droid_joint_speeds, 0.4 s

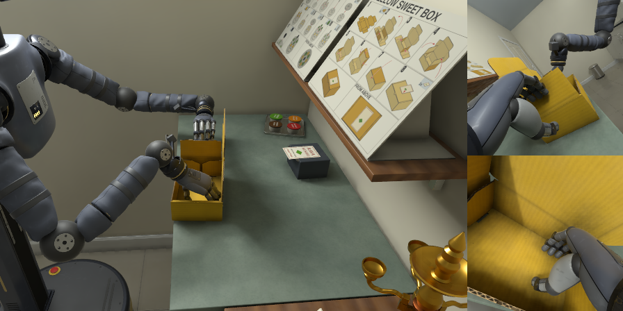R joints 31 22 -39 104 14 -82 51, 565 -107 18, 3 13 -99, 99 -10 1, 51, tips 15 13 124, 21 80 125, 4 79 124, -12 81 121, -28 83 109. L joints 45 24 -33 61 121 -82 -85, 568 82 96, -6 -71 -71, 5 70 -71, 54, tips 15 -12 124, 21 -82 125, 4 -82 126, -12 -83 122, -27 -85 110. Torso joints 722. Base. Camera 534 -965 717, 12 84 -53, 99 -12 4

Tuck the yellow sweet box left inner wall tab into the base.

[0.00, 0.00, 0.00, 0.00, 0.00, 0.00, 0.00, 0.44, 0.000, 0.000, 0.000, 0.000, 0.000, 0.000, -0.002, 0.005, 0.000, 0.000, 0.000, 0.000, 0.000, 0.000, 0.000, -0.02, -0.11, -0.11, 0.07, -0.06, 0.19, 0.02, 0.43, 0.000, 0.000, 0.000, 0.000, 0.000, 0.000, 0.000, 0.000, 0.000, 0.000, 0.000, 0.000, 0.000, 0.000, 0.000, 0.001, 0.000, 0.000, 0.000]
